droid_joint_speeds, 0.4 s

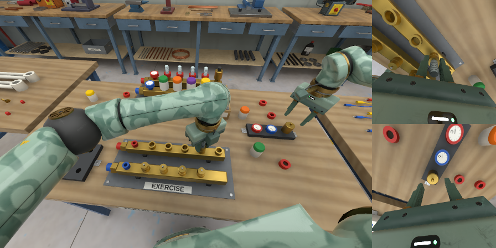R joints 123 86 -125 99 -119 97 -128, 394 -516 983, 0 1 -100, 94 35 0, 52. L joints 82 -11 -87 83 113 -116 -33, 369 -133 963, 2 1 -100, 25 -97 0, 26. Torso joints 349. Base. Head -14 50. Camera 137 -19 1381, 62 -15 -77, -24 -97 0

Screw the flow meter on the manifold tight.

[0.00, 0.00, 0.00, 0.00, 0.00, 0.00, 0.00, 0.52, -0.23, -0.03, 0.23, 0.00, -0.07, -0.36, -2.05, 0.85, 0.000, 0.000, 0.000, 0.000, 0.00, 0.00]
